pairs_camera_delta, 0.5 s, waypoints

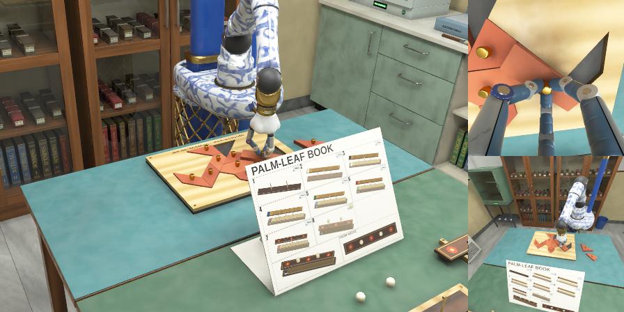R 91 -13 1635, -4 81 59, 100 8 -4, 8, tips 0 -12 146, 11 7 146, -10 6 146. Base. Camera 849, 4 -87 -50

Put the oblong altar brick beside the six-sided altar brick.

position x=+1 y=+5 z=+2 rotation rx=-2.0 ry=-0.4 rz=+0.5 grip=-3 thumb thumb_x=-1 thumb_y=+17 thumb_z=-10 index index_x=-23 index_y=-15 index_z=-17 middle middle_x=+22 middle_y=-9 middle_z=-14 | base forward=+0 left=+0 turn_left=+0.0
